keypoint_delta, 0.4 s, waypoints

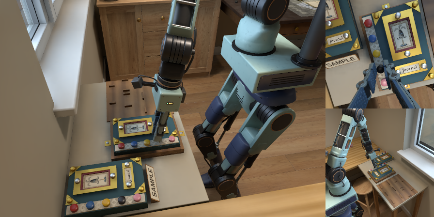R -17 552 536, -18 98 -2, -18 -1 98, 18. Base. Camera 632, 0 65 76, 100 0 0

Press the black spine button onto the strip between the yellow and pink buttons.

R502505499498500518504500482 B500500500
